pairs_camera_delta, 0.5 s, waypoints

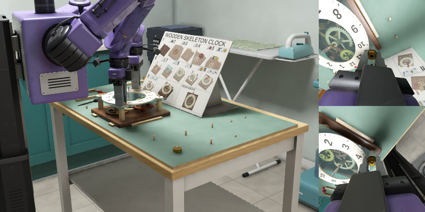R -132 -17 1420, 2 95 30, -24 30 -93, 24. L -93 -85 1632, 3 95 30, 13 -30 94, 24. Base. Camera 501, -2 -95 -30

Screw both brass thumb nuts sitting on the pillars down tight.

R: position x=+0 y=+0 z=+0 rotation rx=+0.0 ry=+0.0 rz=-0.1 grip=+15 | L: position x=-1 y=+0 z=+0 rotation rx=+0.0 ry=-0.5 rz=+0.2 grip=+15 | base forward=+0 left=+0 turn_left=+0.0
